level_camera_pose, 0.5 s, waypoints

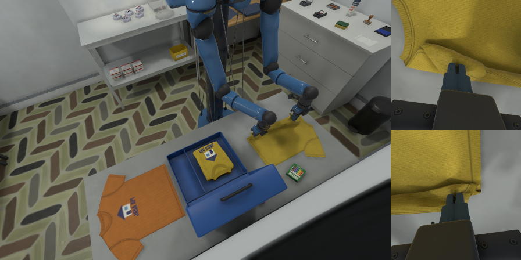R 308 994 607, -9 98 18, -90 0 -44, 3. L 567 963 699, 0 100 1, -90 0 -44, 3. Base. Camera 1823, -6 83 55, 100 8 0
R577748402491598518410500456003 L642741425500600501410500456003 B500500500

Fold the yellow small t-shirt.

R577749401489597522410500456000 L642743424498600504410500456001
